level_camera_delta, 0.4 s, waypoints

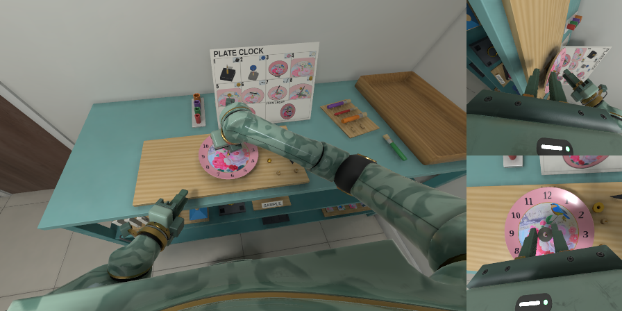R -21 479 376, -16 89 42, 93 -1 36, 29. L -147 502 192, 25 44 86, 14 -90 42, 20. Base. Head -8 56. Camera 581, 0 83 56, 100 0 0

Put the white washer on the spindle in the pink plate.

R502505499500500500494 L500500500 B500500500
